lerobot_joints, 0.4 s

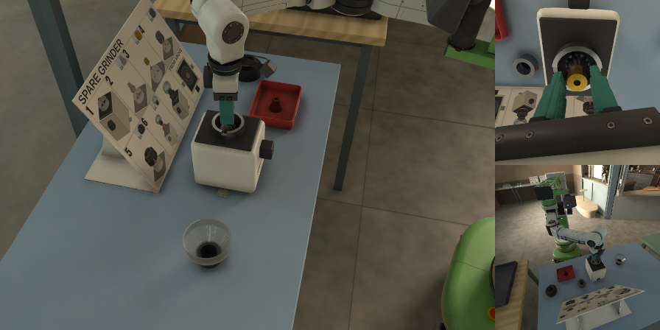R joints -7 96 -87 49 -87 95 -150, 847 375 202, 0 1 -100, -45 89 0, 34. Torso joints 312. Camera 424 1096 981, 30 -58 -75, -89 -46 0
{"j1.pos": -7.4, "j2.pos": 95.7, "j3.pos": -87.2, "j4.pos": 49.4, "j5.pos": -87.4, "j6.pos": 95.5, "j7.pos": -149.7, "grip.pos": 36, "t1.pos": 312.3}

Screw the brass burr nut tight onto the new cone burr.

{"j1.pos": -7.4, "j2.pos": 95.6, "j3.pos": -87.2, "j4.pos": 49.2, "j5.pos": -87.4, "j6.pos": 95.5, "j7.pos": -150.8, "grip.pos": 14, "t1.pos": 312.3}
